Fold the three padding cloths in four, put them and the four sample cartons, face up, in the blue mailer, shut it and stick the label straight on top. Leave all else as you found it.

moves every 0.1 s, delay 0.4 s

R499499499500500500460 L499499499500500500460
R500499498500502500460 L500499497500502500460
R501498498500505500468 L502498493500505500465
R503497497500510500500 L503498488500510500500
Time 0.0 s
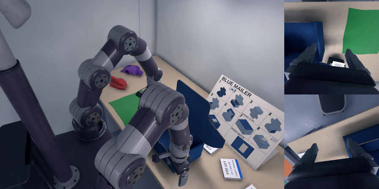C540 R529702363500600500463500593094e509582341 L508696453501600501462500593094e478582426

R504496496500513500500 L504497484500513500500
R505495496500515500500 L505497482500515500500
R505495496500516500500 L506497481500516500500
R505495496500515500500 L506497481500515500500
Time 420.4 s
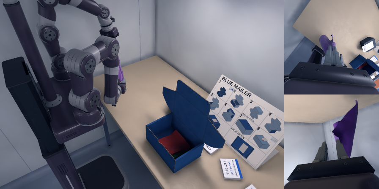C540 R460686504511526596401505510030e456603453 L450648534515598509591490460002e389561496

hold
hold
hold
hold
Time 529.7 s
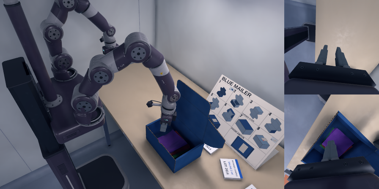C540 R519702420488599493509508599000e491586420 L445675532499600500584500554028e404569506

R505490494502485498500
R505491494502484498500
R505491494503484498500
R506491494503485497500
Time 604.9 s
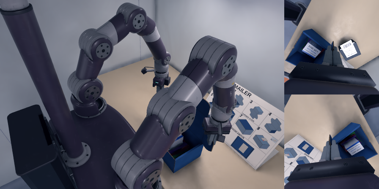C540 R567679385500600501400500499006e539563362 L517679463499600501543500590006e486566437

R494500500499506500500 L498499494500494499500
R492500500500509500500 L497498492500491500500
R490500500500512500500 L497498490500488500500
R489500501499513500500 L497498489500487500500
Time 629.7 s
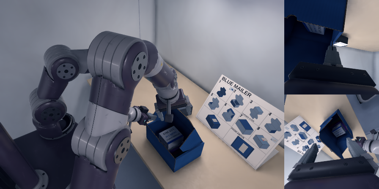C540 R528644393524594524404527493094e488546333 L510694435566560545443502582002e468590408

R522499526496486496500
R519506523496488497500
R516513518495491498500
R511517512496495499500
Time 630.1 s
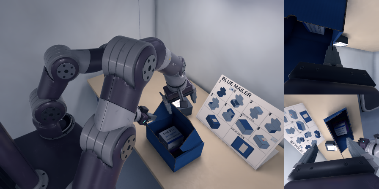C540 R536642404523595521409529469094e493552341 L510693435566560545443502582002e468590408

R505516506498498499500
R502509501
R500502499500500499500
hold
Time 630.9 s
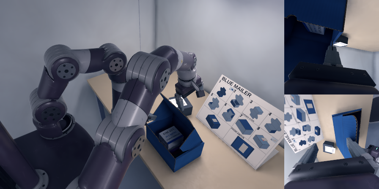C540 R547649416523596515419527448094e501567353 L510693435566560545443502582002e468590408

R493504495500500501500
R493504494499500502500
R493505494498500502500 L500499499
R493507494498500502500
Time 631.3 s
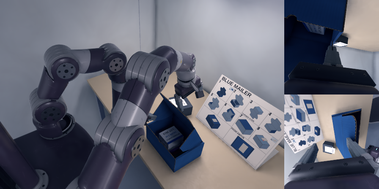C540 R546650416523596515419527448094e500567353 L510693435566560545443502582002e468590408

R493507494499500502500
R494508494499500502500
R494509494498500502500
R494510495498500502500
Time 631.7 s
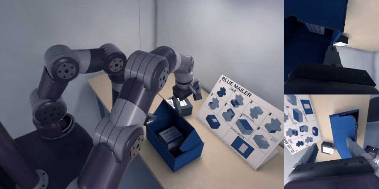C540 R544652415521597514419525448093e500566353 L510694435567560545443502582002e468590408

R495510495498500502500
R496510495498500502500
R496510495499500502500
R497510496
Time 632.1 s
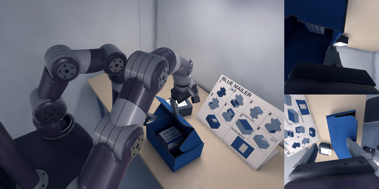C540 R541655413518598512418522447093e500567353 L510694435567560545443502582002e468591408

R497510496
R498510497499500500500
R498510497
R499510498
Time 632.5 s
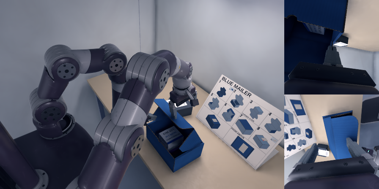C540 R539659412515598510417518447093e500569354 L510694435567560545443502582002e468591408

R500511498500500500500
R500511498
R501510498500500500500
R502510499
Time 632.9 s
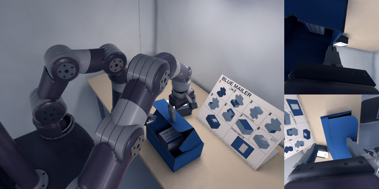C540 R539663411514599509417516447094e501570355 L510694435567560545443503582002e468591408

R502510500
R502508500
R502505500500500500500
R502503499
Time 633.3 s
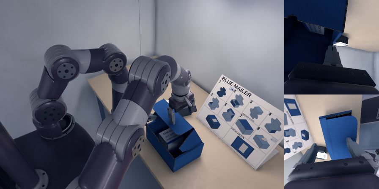C540 R538667411513599509417516447094e502572356 L510694435567560545443503582002e468590408

R501502499
hold
hold
L500499499500500500522
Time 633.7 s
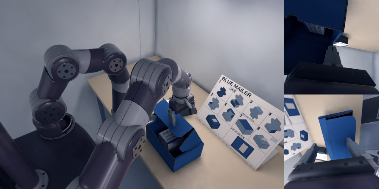C540 R539670412512599508417515447094e503575357 L510694435566560545443503582002e468590408

hold
hold
L500499499500499500500
hold
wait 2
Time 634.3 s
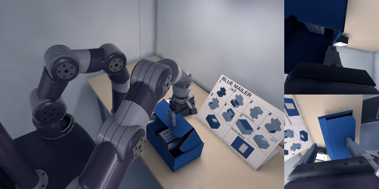C540 R539670412512599508416514447094e503575358 L510694435567560544443502582002e468590408

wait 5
R501502499 L494492494
R502504499 L487486490501501500500
R502506500500499499500 L481485488503503501500
R502507500 L479487489505505502500
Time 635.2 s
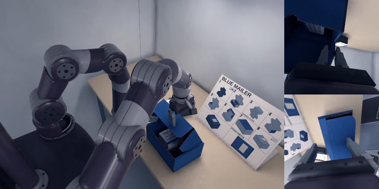C540 R539670412512599508416514447094e503575358 L510694435566560545442502582024e469590407

R502506499 L483492495508507503500
R502505499 L487498502511508504500
R502504499 L488501506513509505500
R502504499 L489501507513510505500
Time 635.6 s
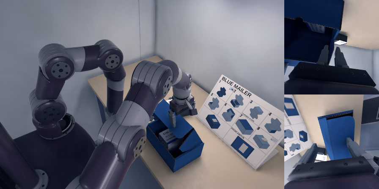C540 R540672412512599507417514446094e503577358 L503688432567559545445499583024e466586406

R501504499 L490501508513510505500
L490501508513509505500
R501503499 L491502507513509505500
R501503499 L492503507513508505500
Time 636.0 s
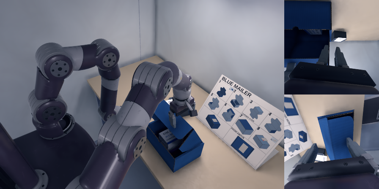C540 R540674412512599507417514446094e504578359 L497688433569556546457481588024e462587409

R501503499 L493503507513508505500
R501503499 L493504507513508506500
R501503499 L492505507513508505500
R501503499 L492506507513508505500
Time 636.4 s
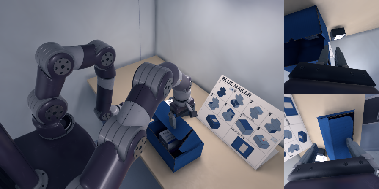C540 R540675412512599507417514446094e504579359 L493689437572552546472461588024e458590415

L493506507514507505500e493514514
R501502499e500501500 L494507507513507505500e494514512
R501502499 L496506506510506505500
R501502499 L497504503507504503500
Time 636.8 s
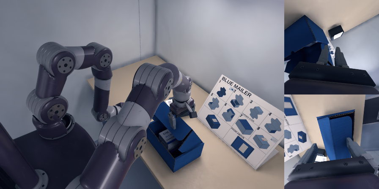C540 R540676412512599507417514446094e504579359 L490691441574548547486442580024e454595420

L498501500504502501500
hold
hold
L500499499
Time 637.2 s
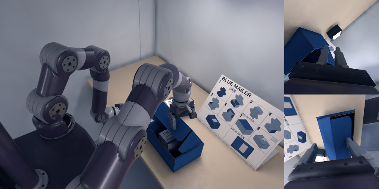C540 R540677412512599507417514446094e504580359 L488694445575545548498428569024e450601425

R501501499
R500502498501500500500
R499504498500500501500
R498506497500500501500
R497508496500500501500
R497509496500500501500
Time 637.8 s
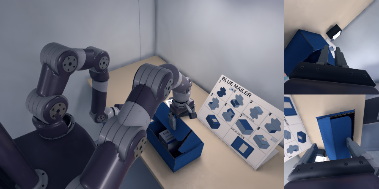C540 R540677412512599507417514446094e504580360 L488695445576544548499426568024e449602426

R497509496500500501500
R497509497499500501500
R496508497499500502500
R496508497
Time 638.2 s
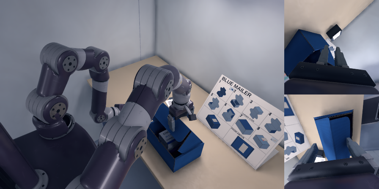C540 R539679411510599506416512446094e505581360 L488695445576544548499426568024e449602426

R497509496500500501500
R497509496499500502500
R497509497
R495512495498500502500
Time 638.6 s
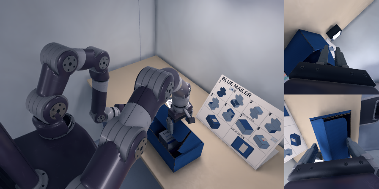C540 R537683410507600504416508446094e505583361 L488695445576544548499426568024e449602426

R494513494497499503500
R494514494496499504500
R495515495496500505500
R495515495496500505500
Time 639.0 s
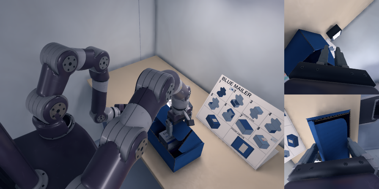C540 R536686410506600505416508446094e505585361 L488694445576544548499426568024e449602426

R497512495497499503500
R497509496498499503500
R498507496498500502500
R499505497
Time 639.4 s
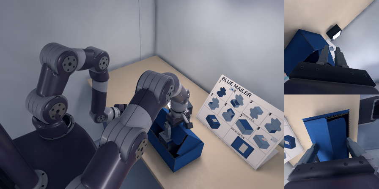C540 R535690409504600504416506446094e506588362 L487695445576544549499426568024e449602426

hold
hold
hold
hold
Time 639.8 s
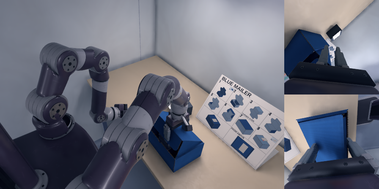C540 R533694408501600501416501446094e507590363 L487694445576544549499426568024e449602426

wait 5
R499503497
R499504497500500500500
R498506496501500498500
R498507496502500497500
R498506496502500497500
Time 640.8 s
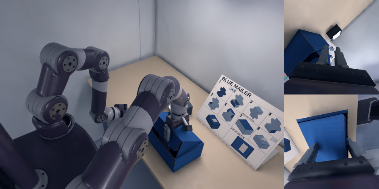C540 R533694408501600501416501446094e507591363 L487695445576544548499426568024e449602426

R498506496501500497500
R498506496501500497500
R498506496502500497500
R498505497502500497500
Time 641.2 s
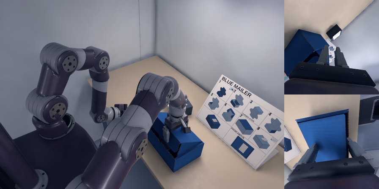C540 R533696408505600504416506446094e506590363 L488695445576544548499426568024e449602426

R498505497502500497500
R498505497502500497500
R498505497501500497500
R498504497501499498500
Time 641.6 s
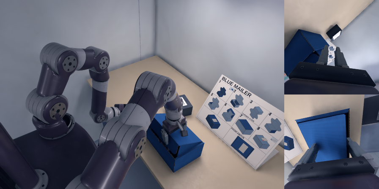C540 R532698407511599508417513446094e504588364 L488695445576544548499427568024e449602426

R498503497501499499500
hold
hold
hold
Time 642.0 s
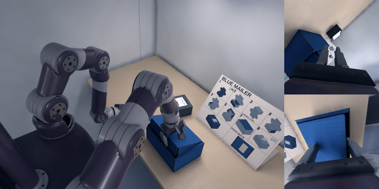C540 R532700407517598511418521447094e503588364 L488695445576544548499426568024e449602426

R497498497499500501500
R494495497498500502500
R492493497497500503500
R490491497497500503500
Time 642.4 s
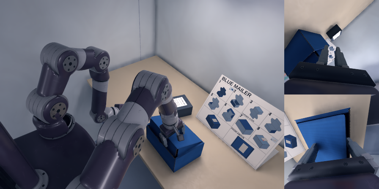C540 R532701407519597513418523447094e502588364 L488695445576544548499427568024e449602426

R488491497498500503500
R487491497498500503500
R487492497498500503500
R487492497499500502500
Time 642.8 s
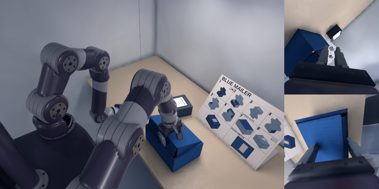C540 R529699406516598510417519447094e502587364 L488695445576544548499426568024e449602426

R487493497499500502500
R486494497498500503500
R486495497
R486496497499500502500
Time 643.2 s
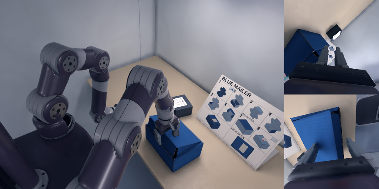C540 R524695406512599507417514447094e499584364 L488695445576544548499426568024e449602426

R488497498499500502500
R492498498499500502500
R495499498
hold
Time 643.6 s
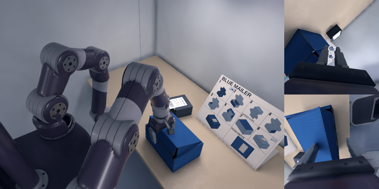C540 R518693405509599505416510446094e496581364 L488695445576544548499426568024e449602426

hold
hold
hold
R498502499
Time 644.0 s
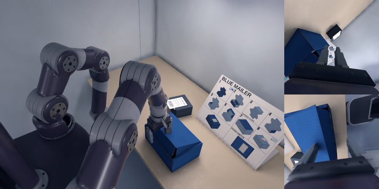C540 R515693405507600504416508446094e495580364 L488695445576544548499426568024e449602426

R497505499
R497506499
R500499499500500500500
R500498500499500501500
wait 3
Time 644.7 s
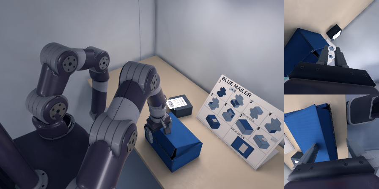C540 R514693405508600505416509447094e494580364 L488694445576544549499426568024e449602426

hold
R499499498500499500500
hold
R499500499
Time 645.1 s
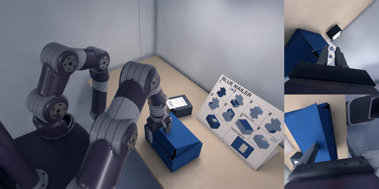C540 R514693406507600504416508447094e494581364 L488695445576544548499427568024e449602426

R499501499
hold
R499500498
R499501498
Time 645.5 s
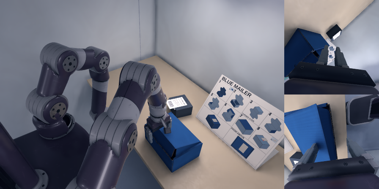C540 R514693406507600504416508446094e494580364 L488695445576544548499427568024e449602426

R499502498
hold
R499502498
R499502498
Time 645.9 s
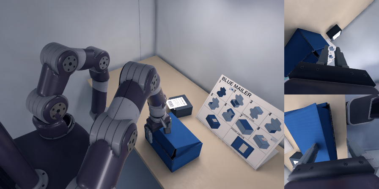C540 R514693406507600504416508446094e494581365 L488695445576544548499426568024e449602426

R499502497
R499501498
R499502498
R499502497
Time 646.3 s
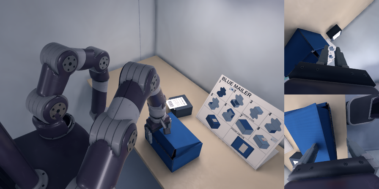C540 R514694406507600504416508446094e494581365 L488695445576544548499426568024e449602426

hold
R499502498
hold
R499501498
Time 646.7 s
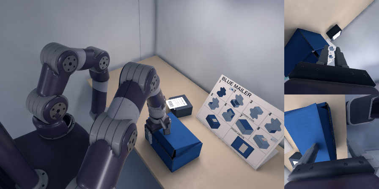C540 R513695405507600504416508446094e494582365 L488695445576544548499426568024e449602426

R499501498
R499502497
hold
hold
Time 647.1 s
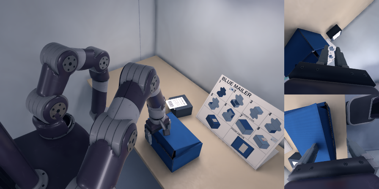C540 R513696405507600504416508446094e494582365 L488695445576544548499426568024e449602426

hold
R499501498
R499503497499500501500
R498504497
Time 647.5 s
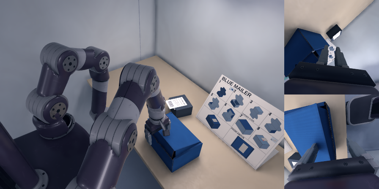C540 R513696405507600504416508446094e494582365 L488695445576544548499427568024e449602426

R498504498499501501500
R499504498
R499504498499500501500
R499504498499500502500
R499504498
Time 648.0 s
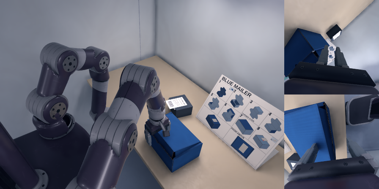C540 R513697405506600504416507446094e494583366 L488695445576544548499427568024e449602426

R499504498
R499504498500500501500
R499504498
R499504498499500501500
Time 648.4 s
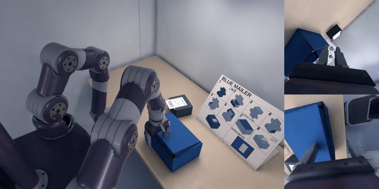C540 R512699405505600502416506446094e495585366 L488695445576544548499426568024e449602426

R499504498
R499504498
R499504498499500501500
R499504498
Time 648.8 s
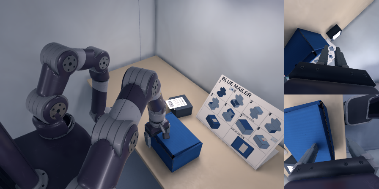C540 R512701404503600503416504446094e495586367 L488695445576544548499426568024e449602426

R500504498
R500504498
R500504498500500501500
R499504498
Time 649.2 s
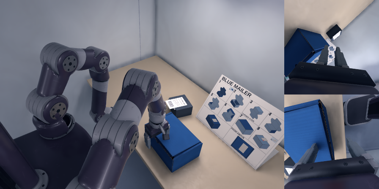C540 R512703404502600501416503446094e496588367 L488695445576544548499427568024e449602426

R499504498
R500504498
hold
R500501498
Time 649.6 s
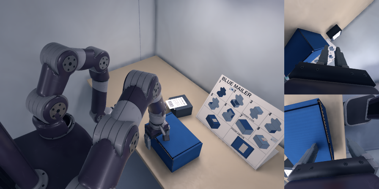C540 R512705404502600501416502446094e496590368 L488695445576544548499427568024e449602426

R500501498499500501500
hold
hold
R500500498 L499499500503502501500
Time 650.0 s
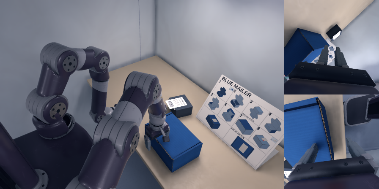C540 R512707404502600501416502446094e496591368 L488695445576544548499426568024e449602426

R500500498500500500500 L498499502507504502500
R500498498 L498499505510506503500
R500496499 L498500507512507504500
R500494499500501500500 L500500508514508504500
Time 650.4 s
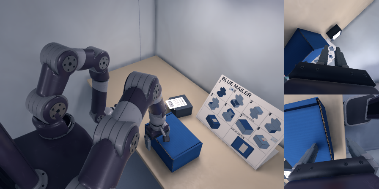C540 R512706404501600501416501446094e496591368 L488695445576544548499426568024e449602426

R500493499501501499500 L501501508514508504500
R500492499 L501502508514508504500
R500491499 L502503509514508504500
R501491500500500499500 L504504510514508504500
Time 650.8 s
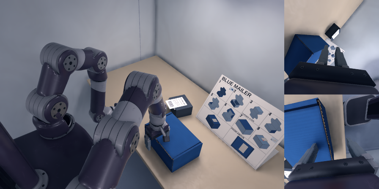C540 R512706404501600501416501446094e496591368 L487695448578540548508418556024e446604428

R501491500 L505505510513508504500
R501490499 L506505510513508504500
R501490499 L507505511514508504500
R501490499501500499500 L508506511514508504500
